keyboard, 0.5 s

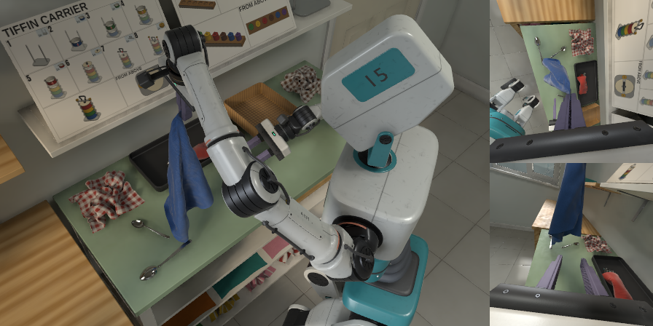R -23 991 894, -82 42 -39, -47 -10 87, 46. L -141 686 789, -10 94 32, -62 -31 72, 2. Base. Camera 1942, 0 74 67, 100 0 0

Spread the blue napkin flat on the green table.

R> a1 f1 L> a1 r1 s1 q2
